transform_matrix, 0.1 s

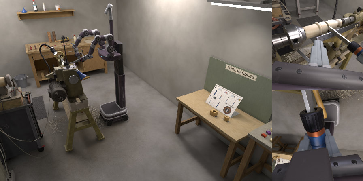R 434 -150 466, -17 28 -94, -2 -96 -28, 35. L 513 15 530, 74 -55 -39, -60 -80 -1, 0. Base. Camera 989 2731 1524, -41 -77 -49, -88 47 0
right matrix: 0.986 -0.016 -0.167 0.434 0.032 -0.959 0.282 -0.150 -0.165 -0.283 -0.945 0.466; gripper: 0.035
left matrix: 0.305 -0.600 0.740 0.513 -0.236 -0.800 -0.552 0.015 0.923 -0.006 -0.385 0.530; gripper: 0.000
base: 0.000 0.000 0.000

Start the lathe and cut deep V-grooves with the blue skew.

right matrix: 0.986 -0.016 -0.165 0.425 0.032 -0.959 0.282 -0.150 -0.163 -0.283 -0.945 0.469; gripper: 0.000
left matrix: 0.304 -0.600 0.740 0.514 -0.236 -0.800 -0.552 0.015 0.923 -0.006 -0.385 0.530
